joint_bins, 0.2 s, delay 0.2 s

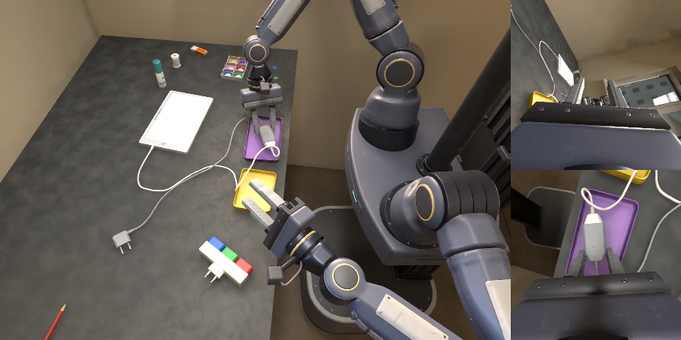R joints 22 35 19 110 -12 43 80, 406 -172 804, -10 39 -92, 97 25 0, 39. L joints 93 77 89 131 0 10 -24, 440 180 989, 67 -74 7, -28 -15 95, 44. Torso joints 447. Camera 439 549 1561, 0 -60 -80, -100 1 0

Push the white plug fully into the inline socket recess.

128 128 128 128 128 128 127 0 128 128 128 128 128 128 128 102 128
